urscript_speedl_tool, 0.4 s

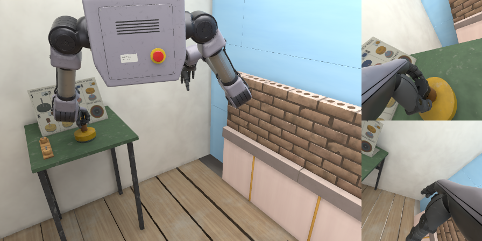R 11 448 1363, 0 100 4, -18 -4 98, 96, tips 15 -12 123, 26 105 124, 5 106 125, -16 106 122, -40 102 103. L -597 659 1350, 0 100 0, -27 0 -96, 50, tips 15 -14 124, 23 -79 125, 5 -80 125, -13 -76 122, -34 -77 110. Base. Camera 1607, -2 44 90, 100 4 0

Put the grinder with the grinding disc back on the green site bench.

speedl(in_tool([0.000, 0.000, 0.000, 0.00, 0.00, 0.00]), a=5) # right
rq_move(0) # right
set_thumb([0.000, 0.000, 0.000]) # right
set_index([0.000, 0.000, 0.000]) # right
set_middle([0.000, 0.000, 0.000]) # right
set_ring([0.000, 0.000, 0.000]) # right
set_little([0.000, 0.000, 0.000]) # right
speedl(in_tool([0.000, 0.000, 0.000, 0.00, 0.00, 0.00]), a=5) # left
rq_move(96) # left
set_thumb([0.000, 0.002, 0.002]) # left
set_index([-0.001, -0.001, 0.000]) # left
set_middle([0.000, 0.000, 0.000]) # left
set_ring([0.000, -0.005, 0.000]) # left
set_little([-0.001, -0.006, 0.000]) # left
set_base([0.000, 0.000, 0.000])
